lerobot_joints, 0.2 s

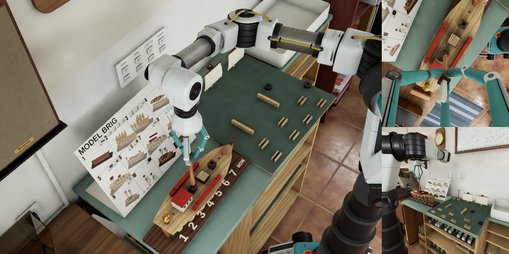R joints 90 27 -78 85 -92 101 91, 542 -38 1111, 0 1 -100, -83 56 0, 4, tips 0 -10 198, 6 3 198, -7 4 198. Torso joints 440. Base. Camera 458 686 2112, 7 -64 -76, -100 -4 -6
{"j1.pos": 89.9, "j2.pos": 27.0, "j3.pos": -78.0, "j4.pos": 84.7, "j5.pos": -91.5, "j6.pos": 101.4, "j7.pos": 91.2, "grip.pos": 2, "thumb_x.pos": 0.0, "thumb_y.pos": -10.1, "thumb_z.pos": 197.8, "index_x.pos": 6.3, "index_y.pos": 3.3, "index_z.pos": 197.6, "middle_x.pos": -7.2, "middle_y.pos": 3.9, "middle_z.pos": 197.8, "t1.pos": 439.5, "forward.pos": 0.0, "left.pos": 0.0, "turn_left.pos": 0.0}

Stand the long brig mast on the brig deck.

{"j1.pos": 89.8, "j2.pos": 27.0, "j3.pos": -77.9, "j4.pos": 84.9, "j5.pos": -91.5, "j6.pos": 101.2, "j7.pos": 91.5, "grip.pos": 10, "thumb_x.pos": 0.0, "thumb_y.pos": 8.1, "thumb_z.pos": 190.8, "index_x.pos": -14.8, "index_y.pos": -11.1, "index_z.pos": 185.8, "middle_x.pos": 15.1, "middle_y.pos": -11.2, "middle_z.pos": 185.8, "t1.pos": 439.6, "forward.pos": 0.0, "left.pos": -0.2, "turn_left.pos": 0.0}
